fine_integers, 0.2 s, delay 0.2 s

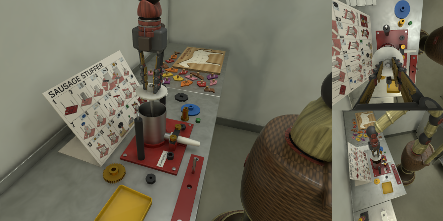R 548 163 252, 0 0 -100, -96 -27 0, 28. Camera 185 618 560, 45 -68 -58, -83 -56 2
54773,16263,25242,-25029,18945,39,2786

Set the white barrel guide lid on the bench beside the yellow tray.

54295,19428,30917,-25071,18975,92,1859
